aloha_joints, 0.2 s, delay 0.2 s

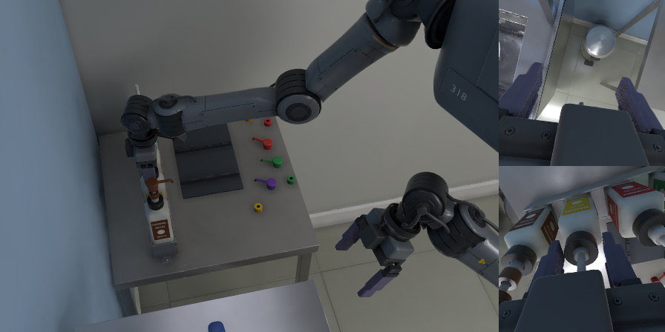R joints 27 18 32 51 8 -83 -16, 485 -585 976, 0 0 -100, -47 -88 0, 50. L joints 12 19 -57 132 -1 -100 45, 350 -3 1185, 47 -15 -87, -30 -96 0, 94. Torso joints 686. Base. Camera 864 371 2243, -36 -51 -78, -81 58 0
[0.204, 0.323, -0.997, 2.296, -0.022, -1.743, 0.781, 1.00, 0.470, 0.311, 0.566, 0.896, 0.136, -1.455, -0.281, 0.53, 0.686, 0.000, 0.000, 0.000]

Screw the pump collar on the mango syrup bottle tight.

[0.205, 0.324, -0.997, 2.296, -0.022, -1.744, 0.782, 1.00, 0.442, 0.366, 0.573, 0.882, -0.315, -1.441, -0.762, 0.53, 0.686, 0.000, 0.000, 0.000]
